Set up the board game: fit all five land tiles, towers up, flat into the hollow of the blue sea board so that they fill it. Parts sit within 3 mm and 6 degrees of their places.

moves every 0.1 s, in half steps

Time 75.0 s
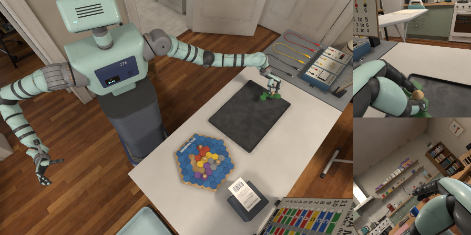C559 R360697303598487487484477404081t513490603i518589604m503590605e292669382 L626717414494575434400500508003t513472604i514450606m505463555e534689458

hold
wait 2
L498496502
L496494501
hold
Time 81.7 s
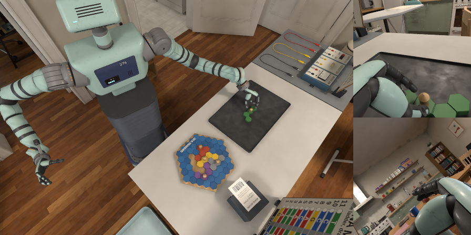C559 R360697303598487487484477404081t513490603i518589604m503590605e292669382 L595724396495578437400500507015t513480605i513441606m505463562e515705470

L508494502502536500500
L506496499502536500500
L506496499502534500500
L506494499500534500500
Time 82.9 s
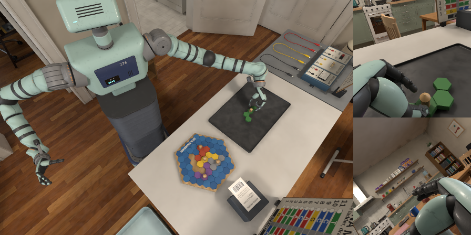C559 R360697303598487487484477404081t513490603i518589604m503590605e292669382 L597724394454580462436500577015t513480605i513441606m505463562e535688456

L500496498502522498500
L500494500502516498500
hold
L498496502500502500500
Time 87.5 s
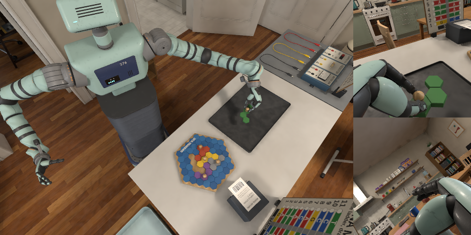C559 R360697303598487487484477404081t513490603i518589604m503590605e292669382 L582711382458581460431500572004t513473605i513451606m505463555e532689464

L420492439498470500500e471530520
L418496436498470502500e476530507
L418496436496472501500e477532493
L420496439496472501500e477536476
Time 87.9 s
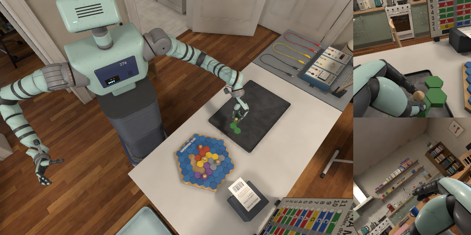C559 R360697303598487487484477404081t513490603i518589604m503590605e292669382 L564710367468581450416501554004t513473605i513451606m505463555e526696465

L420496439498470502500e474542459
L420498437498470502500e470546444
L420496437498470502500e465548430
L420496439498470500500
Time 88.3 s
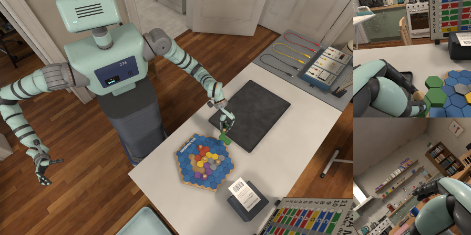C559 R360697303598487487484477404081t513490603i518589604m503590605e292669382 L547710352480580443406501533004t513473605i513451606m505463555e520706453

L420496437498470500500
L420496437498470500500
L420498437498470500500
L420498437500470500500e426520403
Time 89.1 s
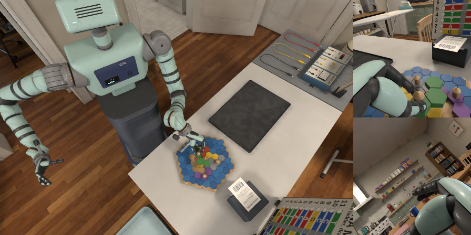C559 R359697303598487487484478404081t513490603i518589604m503590605e292669382 L513711323508579439401502489004t513473605i513451606m505463555e492715414

L462528471500486500500e466496470
L480540487498494500500e486502497
L494534499498498500500e499502506
L500524502e503502507
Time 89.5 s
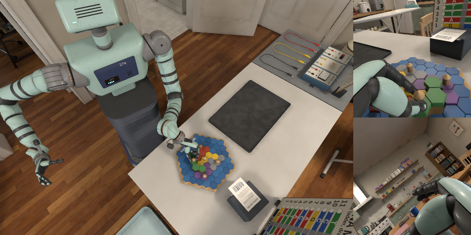C559 R360697303598487487484477404081t513490603i518589604m503590605e292669382 L509719320512578439401502484004t514473605i513451606m505463555e488715411

L502512502e503500503
Le502500498
hold
hold
hold
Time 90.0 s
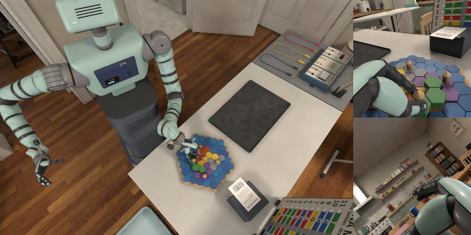C559 R359697303598487487484478404081t513490603i518589604m503590605e292669382 L509720320511578439401502484004t514473605i513451606m505463555e488715411

hold
L501498504
L503498505
hold
L502496502500498500500
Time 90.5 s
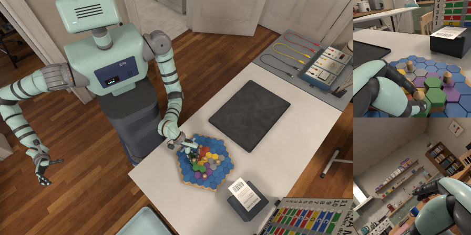C559 R360697303598487487484477404081t513490603i518589604m503590605e292669382 L510720320511578439401502484004t514473605i513451606m505463555e489715412

hold
hold
L500500502498504500500
L499502504497506497500
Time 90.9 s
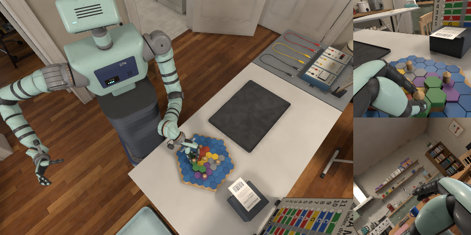C559 R359697303598487487484478404081t513490603i518589604m503590605e292669382 L509720320511578438401503485004t514473605i513451606m505463555e489715412

L501502504497506495500
L502502502495506497500
L502504502
L502504502
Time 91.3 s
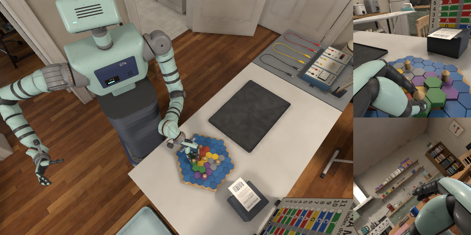C559 R360697303598487487484477404081t513490603i518589604m503590605e292669382 L509721320511576436401504488004t514473605i513451606m505463555e491716414

L502506502
L500508502
L502508502
L502506502
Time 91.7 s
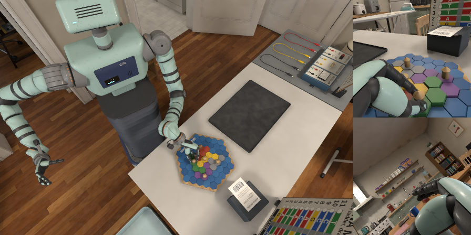C559 R360697303598487487484477404081t513490603i518589604m503590605e292669382 L509724320511576436401504488004t514473605i513451606m505463555e491716415

L502506502t500492498i502509497
L500504502
L500500502
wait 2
Lt500496499i500505498
Lt499500500i499500500
Lt500501500i500499500
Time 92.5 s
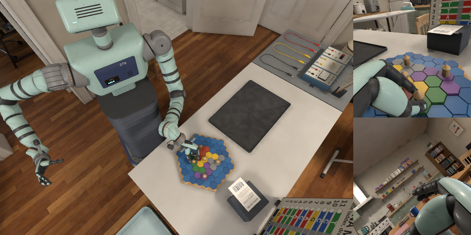C559 R360697303598487487484477404081t513490603i518589604m503590605e292669382 L509725320511576436401504488005t514474605i513449606m505463555e491716415

Lt500502500i500499500
Lt500502500i500498500
Lt500503500i500497500
Lt500504500i500494500m500500502
Lt500502499i500496499
Lm500502504
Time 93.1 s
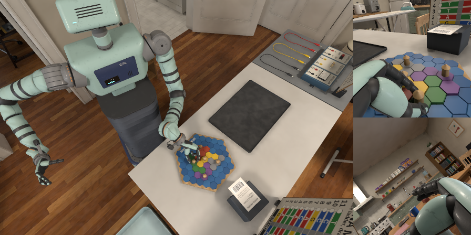C559 R360697303598487487484477404081t513490603i518589604m503590605e292669382 L509725320511576436401504488012t513478605i513444606m505463556e491716415

Lt499499500m500502504
Li499500500
Lm500500502
hold
Lm500499501
Lm500499501
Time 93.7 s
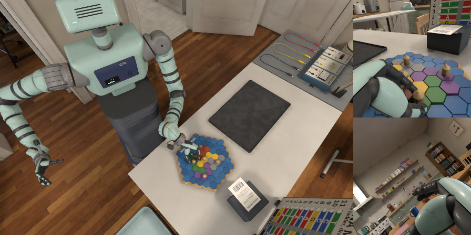C559 R360697303598487487484477404081t513490603i518589604m503590605e292669382 L509725320511576436401504488010t513477605i513444605m506465560e491716415

L502488502t500503500i500498500m500499501
L502470502m500499501e502494490
L501450504t500505500i500496500m500499501e495494485
L500430508500498500500t500509500i500491500e484494478
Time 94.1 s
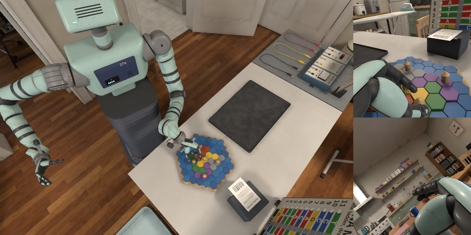C559 R360697303598487487484477404081t513490603i518589604m503590605e292669382 L510721320511576436401504488014t512479605i513442605m506464561e491715414

L496418518500496502500t500514500i500486500e477494474
L497416532501496504500t500515500i500485500e468498478
L495426542501496504500e465500484
L495442542500494502500
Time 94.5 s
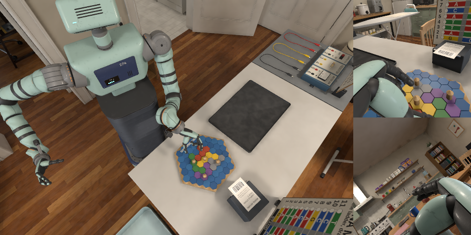C559 R359697303598487487484478404081t513490603i518589604m503590605e292669382 L508702326510577437401501486038t512495605i513426606m506463562e485715409

L496458536500496502500
L497470530e493498496
L498482520500498500500e507498497
L500492508e505498497
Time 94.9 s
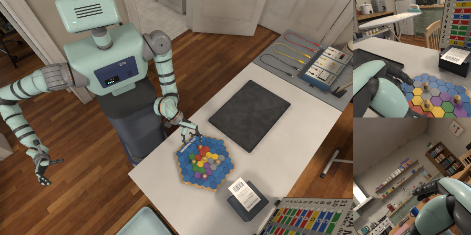C559 R360697303598487487484477404081t513490603i518589604m503590605e292669382 L507695332511577437401500484041t512497605i513424606m506463562e482715409

Le501498496
hold
hold
hold
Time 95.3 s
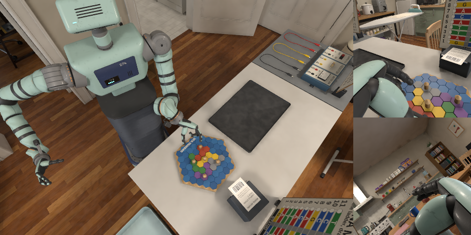C559 R360697303598487487484477404081t513490603i518589604m503590605e292669382 L507695332511577437401501484041t512497605i513424606m506463562e482715408

hold
hold
hold
hold
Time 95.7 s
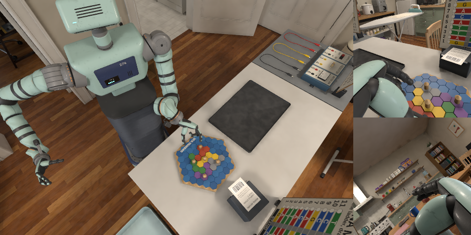C559 R360697303598487487484477404081t513490603i518589604m503590605e292669382 L507695332511577437401501484041t512497605i513424606m506463562e482715408

done
